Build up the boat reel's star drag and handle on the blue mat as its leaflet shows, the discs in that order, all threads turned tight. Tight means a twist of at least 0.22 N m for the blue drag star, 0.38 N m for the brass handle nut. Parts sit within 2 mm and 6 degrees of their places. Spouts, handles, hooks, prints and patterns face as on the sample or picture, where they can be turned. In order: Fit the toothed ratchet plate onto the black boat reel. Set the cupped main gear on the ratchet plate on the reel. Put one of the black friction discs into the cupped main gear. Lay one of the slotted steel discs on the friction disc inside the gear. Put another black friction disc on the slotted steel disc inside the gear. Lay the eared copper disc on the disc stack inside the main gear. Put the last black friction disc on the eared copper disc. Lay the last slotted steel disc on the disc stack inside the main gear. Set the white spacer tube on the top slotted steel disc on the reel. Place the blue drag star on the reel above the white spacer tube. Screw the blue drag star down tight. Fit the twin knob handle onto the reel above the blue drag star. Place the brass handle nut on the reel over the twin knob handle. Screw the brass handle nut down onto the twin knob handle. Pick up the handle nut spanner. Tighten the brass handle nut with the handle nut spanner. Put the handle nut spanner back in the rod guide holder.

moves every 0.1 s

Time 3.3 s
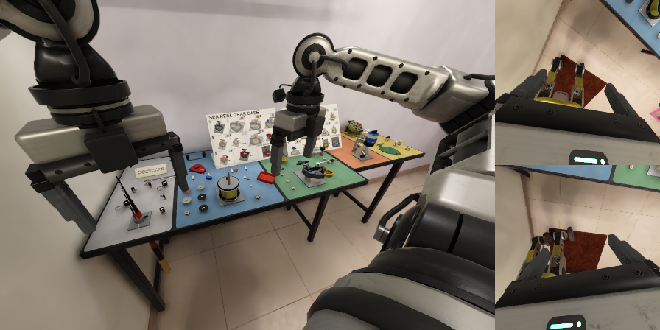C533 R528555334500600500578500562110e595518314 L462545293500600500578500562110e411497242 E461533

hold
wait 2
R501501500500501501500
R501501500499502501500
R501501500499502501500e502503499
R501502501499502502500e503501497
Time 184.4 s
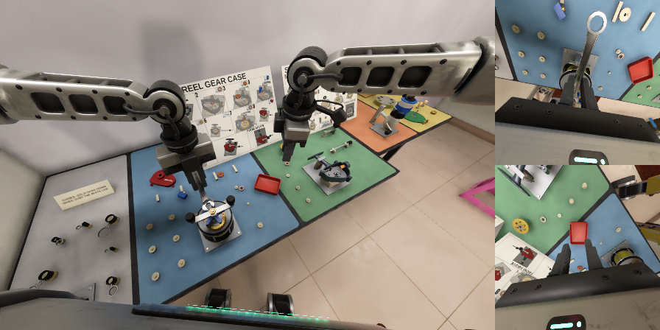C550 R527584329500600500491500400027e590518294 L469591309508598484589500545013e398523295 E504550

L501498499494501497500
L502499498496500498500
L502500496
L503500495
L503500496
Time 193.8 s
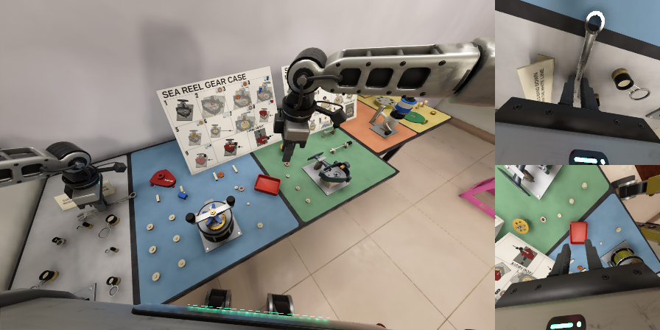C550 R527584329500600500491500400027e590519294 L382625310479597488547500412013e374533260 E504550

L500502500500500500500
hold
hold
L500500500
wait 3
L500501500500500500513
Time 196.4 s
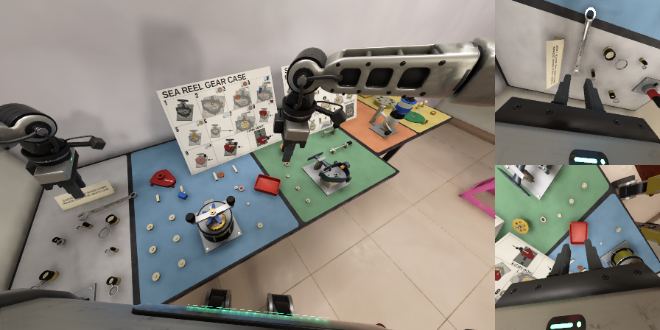C550 R527584329500600500491500400027e590519294 L382601310479597489547500412026e371529251 E504550

done
